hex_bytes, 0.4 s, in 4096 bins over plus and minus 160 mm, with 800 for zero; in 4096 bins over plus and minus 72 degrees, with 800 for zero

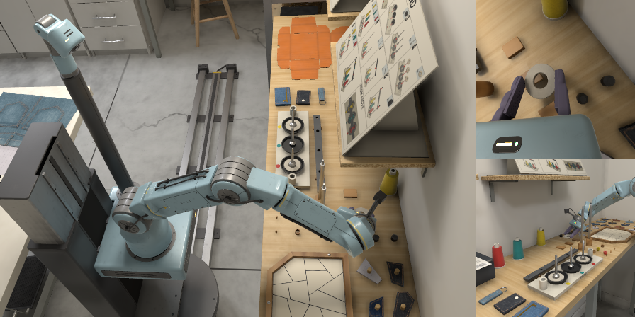R 265 1123 684, 39 63 67, 87 -3 -49, 48. Base. Camera 1169, -8 77 64, 100 10 0

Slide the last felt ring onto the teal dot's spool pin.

62C6444FAA776F5517554800800800
